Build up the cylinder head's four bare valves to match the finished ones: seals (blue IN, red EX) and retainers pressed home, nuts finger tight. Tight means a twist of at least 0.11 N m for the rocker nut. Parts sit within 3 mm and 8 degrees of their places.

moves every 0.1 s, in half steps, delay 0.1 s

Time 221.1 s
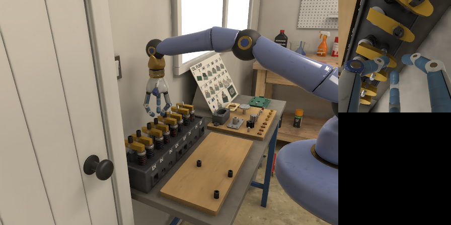C524 R486606490499600498415500553026t500483645i520512647m480511646e561535458

R513496509t500495502
R501496506t500492503
R493496511t500490503
R490498515t500490503
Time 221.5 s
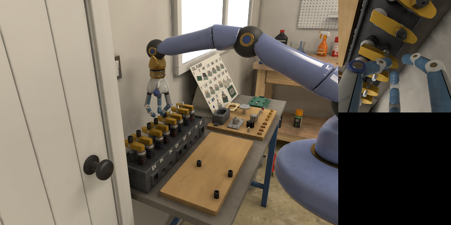C524 R486606489500600499415500552024t500485644i520512647m480511646e561534457

R492500521t500491502
R497500529t500493502
R508502533
R519502538t500498501
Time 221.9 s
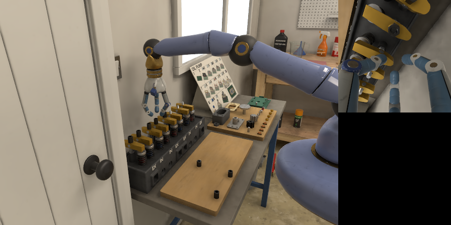C524 R483605491500600499414500552032t500474647i520512647m480511646e557542457

R529502537t500500501
R536502536
R540502530
R539502520
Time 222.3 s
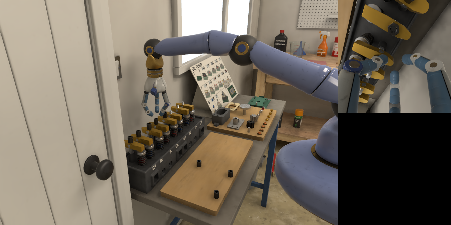C524 R486605494499600500415500553024t500486643i520512647m480511646e561537459

R516504482t500487504
R496498470t500498500
R487498477t500502499
R482500484t500505498
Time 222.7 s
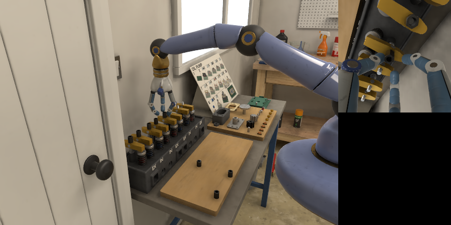C524 R490606492500600500414500552033t500472648i520512647m480511646e563532458

R477500491t500507498
R474500501t500509497
R482500516t500510497
R491502525t500510497
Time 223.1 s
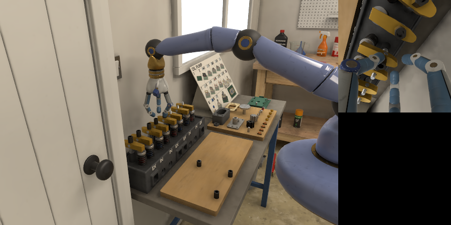C524 R485605490500600500414500551033t500472648i520512647m480511646e559537457

R506502532t500507498
R516502532
R523500525t500498501
R526500515t500495502
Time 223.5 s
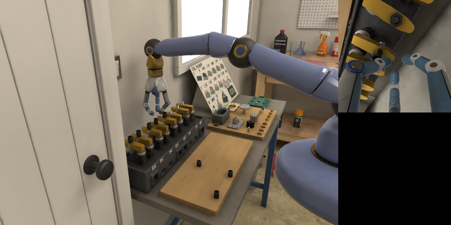C524 R485606495500600500414500551025t500485644i520512647m480511646e558542458

R522498501t500495502
R519498488t500496501e525462505
R517500470t500497501e526454499
R517500460
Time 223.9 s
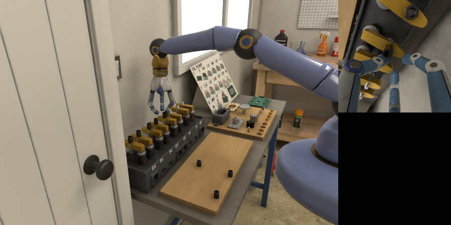C524 R490606495500600500414500551028t500479646i520512647m480511646e563534460

R511500471
R505500487t500499500
hold
hold
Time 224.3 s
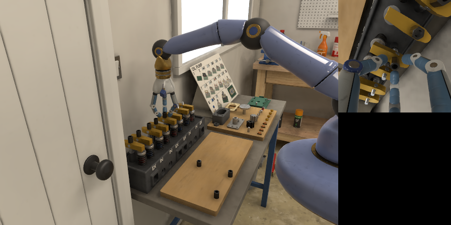C524 R492606490500600500414500551030t500477647i520512647m480511646e566527459

R480498500
R462496502
R460498503
R470500506t500503499
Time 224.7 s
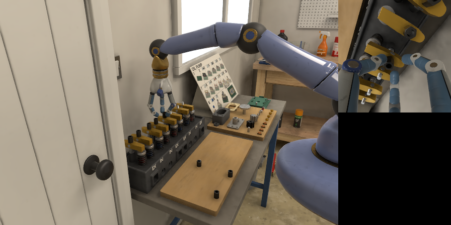C524 R489606490500600500414500551032t500474647i520512647m480511646e563532458

R482502516t500507498
R493500525t500508498
R506500532t500508498
R516500534t500507498
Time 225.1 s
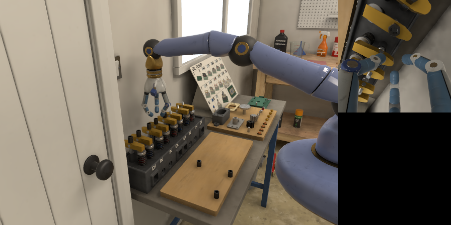C524 R484606491500600499414501551032t500474647i520512647m480511646e558541457

R524500535t500508498
R533500536504498500500t500508498
R536500530t500508498
R537500524
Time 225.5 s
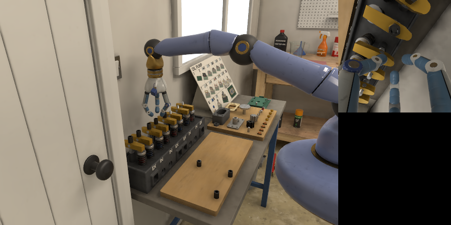C524 R485606490499600498415500553029t500478647i520512647m480511646e559538458

R530500517t500502499
R523498511t500498500
R513496507t500493501
R504496504t500490503
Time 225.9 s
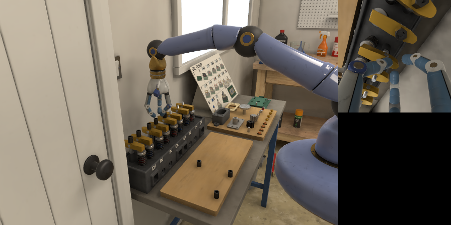C524 R487606489499600499415500553023t500487643i520512647m480511646e562533458

R495496509t500488503
R488498516t500488504
R489498523t500489503
R495500529
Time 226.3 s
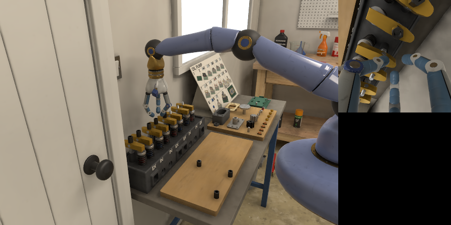C524 R485606490500600500415500552029t500479645i520512647m480511646e560537458

R506500534
R519502538
R533502538t500499501
R537502520
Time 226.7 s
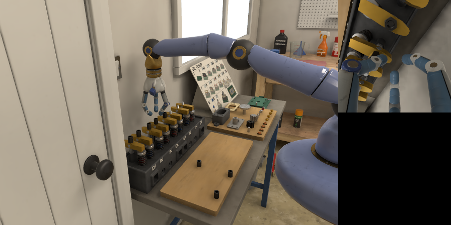C524 R485605496500600500415500552028t500479645i520512647m480511646e559541459

R528500497
R520498484t500501500
R519500472t500503499
R517500460
